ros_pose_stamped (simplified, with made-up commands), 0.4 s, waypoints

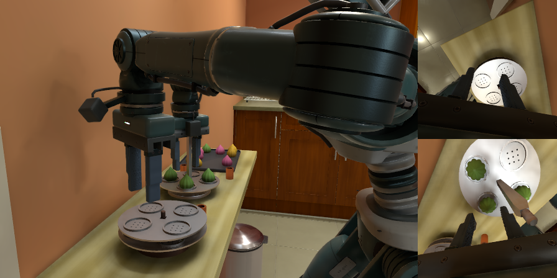R 439 55 955, 0 0 -100, -64 -77 0, 46. L 408 358 1004, 2 0 -100, 82 -57 2, 46. Base. Camera 188 800 1188, 24 -95 -21, -97 -25 1
right_pose: {position: {x: 0.4388, y: 0.0553, z: 0.9551}, orientation: {x: 0.940, y: -0.340, z: -0.001, w: 0.001}}
right_gripper: {position: 0.0465}
left_pose: {position: {x: 0.4079, y: 0.3579, z: 1.0037}, orientation: {x: 0.886, y: 0.463, z: 0.007, w: 0.006}}
left_gripper: {position: 0.0463}
base: {forward: 0.0000, left: 0.0000, turn_left: 0.000}

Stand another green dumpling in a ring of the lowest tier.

right_pose: {position: {x: 0.4385, y: 0.0555, z: 0.9137}, orientation: {x: 0.940, y: -0.340, z: -0.001, w: 0.001}}
left_pose: {position: {x: 0.4080, y: 0.3578, z: 1.0039}, orientation: {x: 0.886, y: 0.463, z: 0.007, w: 0.006}}
